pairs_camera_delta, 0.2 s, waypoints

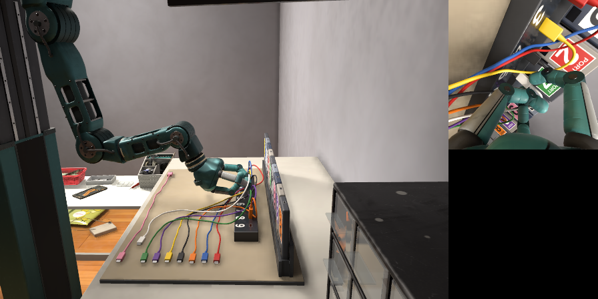R 70 111 969, 92 38 4, 38 -90 -23, 26, tips 0 30 107, 17 10 137, -13 8 137. Base. Camera 436, -3 -96 -27

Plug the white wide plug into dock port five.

position x=+1 y=+3 z=-2 rotation rx=-0.1 ry=+0.1 rz=-0.1 grip=-15 thumb thumb_x=+0 thumb_y=+0 thumb_z=+0 index index_x=-22 index_y=-12 index_z=-18 middle middle_x=+20 middle_y=-12 middle_z=-18 | base forward=+0 left=+0 turn_left=+0.0
